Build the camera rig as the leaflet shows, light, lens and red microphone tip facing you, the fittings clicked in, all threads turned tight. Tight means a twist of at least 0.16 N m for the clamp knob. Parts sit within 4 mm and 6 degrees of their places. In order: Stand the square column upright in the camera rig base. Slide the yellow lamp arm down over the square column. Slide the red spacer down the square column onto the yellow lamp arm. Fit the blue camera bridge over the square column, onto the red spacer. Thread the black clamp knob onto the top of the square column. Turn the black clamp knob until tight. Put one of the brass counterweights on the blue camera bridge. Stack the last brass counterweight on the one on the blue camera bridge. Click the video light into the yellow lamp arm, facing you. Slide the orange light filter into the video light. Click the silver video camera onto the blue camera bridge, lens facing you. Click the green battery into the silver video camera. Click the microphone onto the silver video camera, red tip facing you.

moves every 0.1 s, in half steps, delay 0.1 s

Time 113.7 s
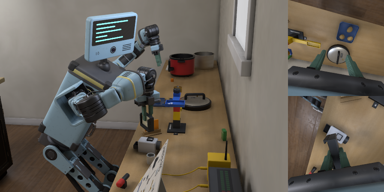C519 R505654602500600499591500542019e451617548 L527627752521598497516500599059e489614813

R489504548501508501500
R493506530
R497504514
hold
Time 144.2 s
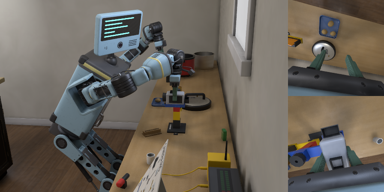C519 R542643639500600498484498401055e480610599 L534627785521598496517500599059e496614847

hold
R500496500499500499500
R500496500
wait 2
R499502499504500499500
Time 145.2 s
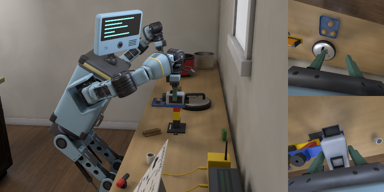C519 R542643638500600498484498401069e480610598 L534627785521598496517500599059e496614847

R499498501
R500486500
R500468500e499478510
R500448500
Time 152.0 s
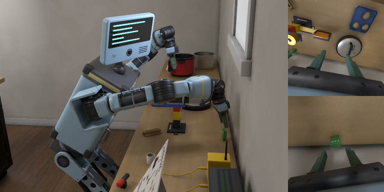C519 R604678629526597501493500600054e523616589 L550627731521598496517500599059e511614793

hold
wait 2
R500518503500502500500
R500536503
R499548501501502501500
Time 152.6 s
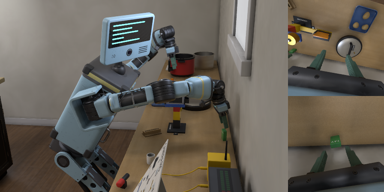C519 R604678629526596502493500600054e524617589 L550627731521598496517500599059e511614793

R501546499
R501536499
R500524500e501504504
R499512501e500498503
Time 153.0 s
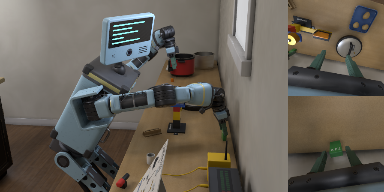C519 R604689629526597502495499600054e525622589 L550627731521598496517500599059e511614793

hold
hold
R500502497499500501469
R501500499
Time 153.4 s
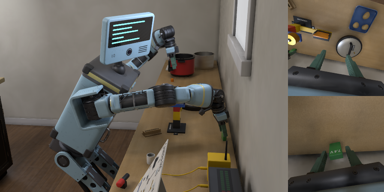C519 R604690629526597502495500600054e525622589 L550627731521598496517500599059e511614793

R500500500500500500500
hold
hold
hold
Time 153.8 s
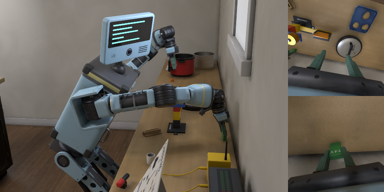C519 R604690629525597501495500600035e525622589 L550627731521598496517500599059e511614793

R500484500
R499466501500496500500
R493450504500474500500
R486442506500448500500
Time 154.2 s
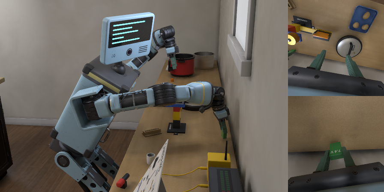C519 R604686629525597502491500600035e525620589 L550627731521598496517500599059e511614793

R480434506500432500500e487478470
R473432507500426500500e486476472
R469432509500424500500e487478476
R465434510500422500500e489482480
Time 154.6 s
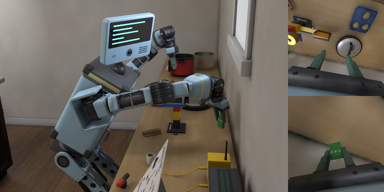C519 R599672631521597514443500582035e522616583 L550627731521598496517500599059e511614793

R463436509500422500500e492488486
R462436507500422500500e493486493
R459436507500422500500
R458436509500422500500
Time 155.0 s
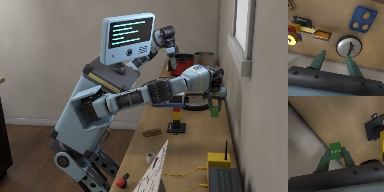C519 R591657632510597524407500537035e520612579 L550627731521598496517500599059e511614793

R456440507500424500500
R455440506500424500500e497482514
R453442504500422500500e496476518
R453442504500422500500
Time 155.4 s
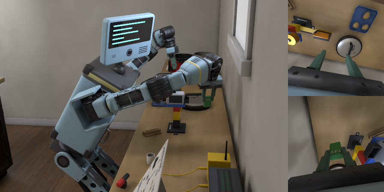C519 R581644634495597525402500480035e519609581 L550627731520598496517500599059e511614793

R451442504500422500500
R449444503499422501500
R449446503499424501500e493474524
R448450504500424500500e490472518
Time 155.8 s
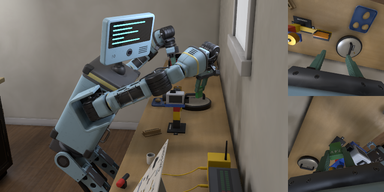C519 R570631634482597518430500429035e518605586 L550627731521598496517500599059e511614793

R446460503500430500500e483466508
R449474503500438503500e477462503
R462498501500452503500e484478493
R477520500500468500500
